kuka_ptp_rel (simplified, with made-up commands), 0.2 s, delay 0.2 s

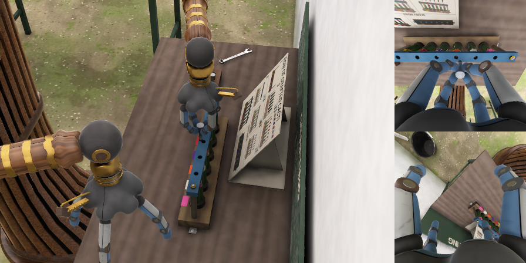R joints 86 94 -82 104 96 -97 -71, 558 -594 380, 0 0 -100, 0 100 0, 195, tips 0 -110 179, 109 0 179, 0 109 179, -109 0 179. L joints 8 90 -93 85 -89 87 32, 665 -128 265, -1 1 -100, 70 -71 -1, 18, tips 0 19 179, 19 0 178, 0 -19 180, -18 0 180. Torso joints 415. Base. Camera 858 -1196 1328, -13 69 -71, 99 17 -2

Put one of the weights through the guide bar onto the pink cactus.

R: PTP_REL {A1 -0.02, A2 0.02, A3 0.01, A4 0.04, A5 0.01, A6 -0.01, A7 0.06}
L: PTP_REL {A1 -6.13, A2 -0.28, A3 -0.09, A4 -7.34, A5 0.18, A6 -0.03, A7 -1.20}
L: GRIP(3.3)
